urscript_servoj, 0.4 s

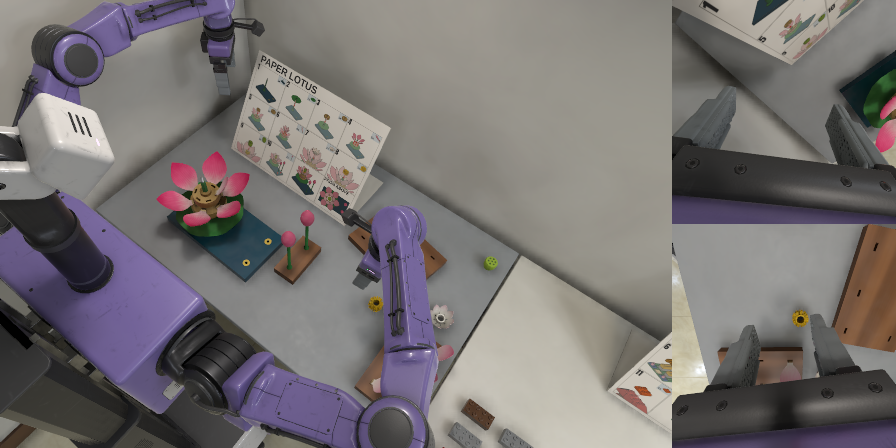R joints 159 69 27 118 -32 -97 146, 418 -303 199, -2 16 -99, 99 15 1, 53. L joints 136 11 12 60 12 -93 159, 619 276 258, -1 0 -100, -80 -59 0, 94. Torso joints 647. Base. Camera -4 -458 1085, 46 26 -85, 59 -80 7
servoj([2.7836, 1.2024, 0.4744, 2.0643, -0.5664, -1.6879, 2.5413]) # right
rq_move(110) # right
servoj([2.3804, 0.1906, 0.2054, 1.0525, 0.2044, -1.6307, 2.7769]) # left
rq_move(0) # left
set_torso([0.647])
set_base([0.000, 0.000, 0.0000])

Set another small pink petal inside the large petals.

servoj([2.6823, 1.6199, 0.5469, 1.8456, -0.7445, -1.9799, 2.4637]) # right
servoj([2.3801, 0.1910, 0.2049, 1.0537, 0.2028, -1.6281, 2.7754]) # left
set_base([0.000, 0.000, 0.0001])
